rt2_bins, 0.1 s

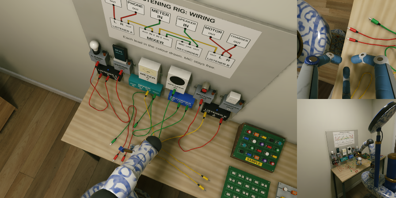R 336 22 93, -21 26 -94, 93 -26 -27, 26, tips 0 -21 133, 18 10 133, -18 10 133. Base. Camera 199 -93 1282, 35 13 -93, 38 -92 1

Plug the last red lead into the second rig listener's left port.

0 121 133 124 123 133 151 209 128 128 128 128 128 128 128 128 128 128 128 128
